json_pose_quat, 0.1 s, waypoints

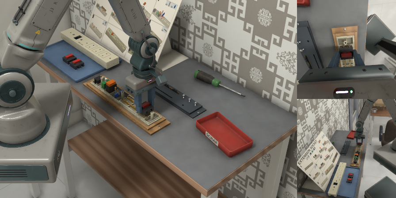R 402 180 55, 0 0 -100, -75 -66 0, 40. Base. Camera 434 -976 951, -1 80 -60, 100 1 -1
{"arm": {"position": [0.402, 0.180, 0.055], "rotation": [0.000, 0.911, -0.411, -0.001], "gripper": 0.040}, "base": [0.000, 0.000, 0.000]}

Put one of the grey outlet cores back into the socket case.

{"arm": {"position": [0.402, 0.180, 0.051], "rotation": [0.013, 0.911, -0.411, -0.030], "gripper": 0.037}}
